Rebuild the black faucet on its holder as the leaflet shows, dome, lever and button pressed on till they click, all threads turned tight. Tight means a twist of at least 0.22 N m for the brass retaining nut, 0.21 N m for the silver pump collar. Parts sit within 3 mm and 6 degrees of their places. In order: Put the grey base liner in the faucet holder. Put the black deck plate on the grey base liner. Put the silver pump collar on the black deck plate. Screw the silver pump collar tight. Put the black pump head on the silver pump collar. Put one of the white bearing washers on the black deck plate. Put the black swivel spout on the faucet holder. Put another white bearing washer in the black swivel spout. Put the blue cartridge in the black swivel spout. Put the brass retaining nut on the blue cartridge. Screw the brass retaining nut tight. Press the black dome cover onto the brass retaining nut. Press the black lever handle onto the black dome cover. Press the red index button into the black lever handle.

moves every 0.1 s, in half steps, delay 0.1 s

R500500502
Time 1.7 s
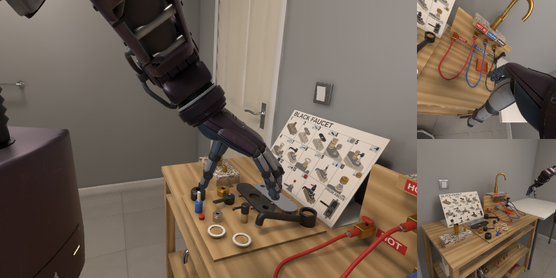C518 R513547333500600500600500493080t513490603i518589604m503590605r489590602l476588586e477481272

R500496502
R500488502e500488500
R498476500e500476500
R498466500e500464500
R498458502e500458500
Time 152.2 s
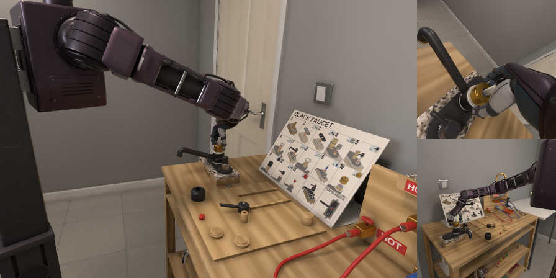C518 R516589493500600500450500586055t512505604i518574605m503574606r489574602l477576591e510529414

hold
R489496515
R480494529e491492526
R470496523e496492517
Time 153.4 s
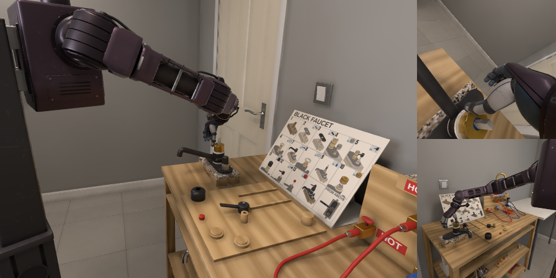C518 R509587505500600500450500587048t523512604i518574605m503574606r489574602l477576591e504528425

R552504503t483499500
R544504476t487492500
R527498455t492492499
R502498440t502493500
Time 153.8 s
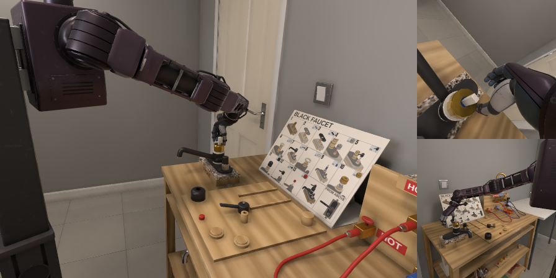C518 R518588502500600500450500587050t505511604i518574605m503574606r489574602l477576591e505528424

R481502441t506495500
R479504461t507497501
R489502486
Rt502499500
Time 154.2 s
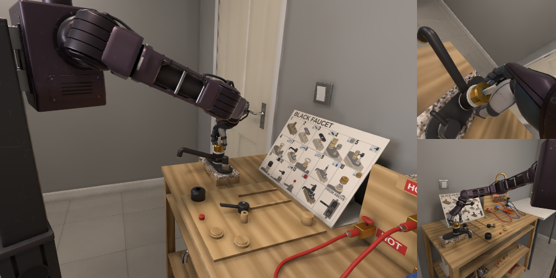C518 R516589493501600500450500586055t512505605i518574605m503574606r489574602l477576591e510529413

hold
hold
hold
hold
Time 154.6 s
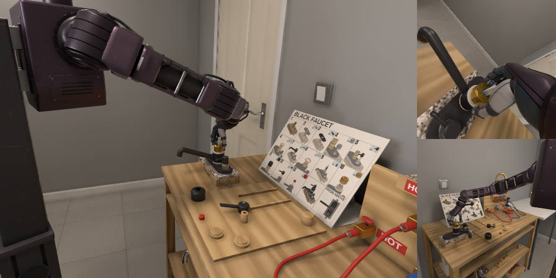C518 R516589493500600500450500586056t512505604i518574605m503574606r489574602l477576591e510530413

R496496501
R494496501
hold
hold
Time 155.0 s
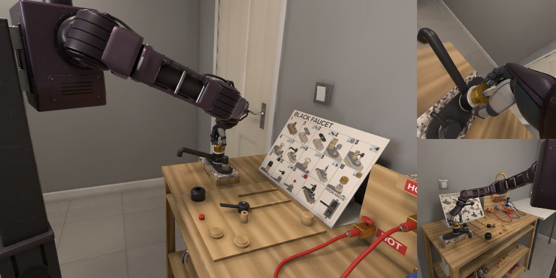C518 R515588493501600500450500586056t512505604i518574605m503574606r489574602l477576591e510529413

hold
Rt500512500i500489500m500488500r500488500l500487500
hold
Rt500512500i500489500m500488500r500488500l500489500
Rt500508500i500494500m500497500
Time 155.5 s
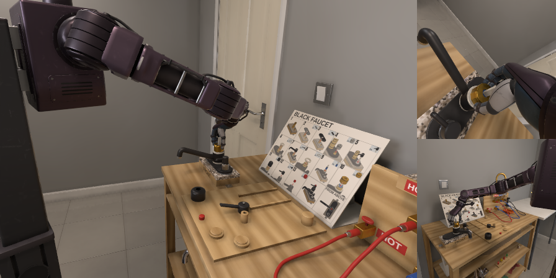C518 R515588493500600500450500586038t512514605i518564606m503564606r489563602l477563592e510529413

Rt501504499i500497499m501497498r500495500l500497500
Rt502519496i499490498m501493498l500497500
Rt503532489i499483495m501489496
R498498500500506500500t503535487i499481495m500488496e505494497
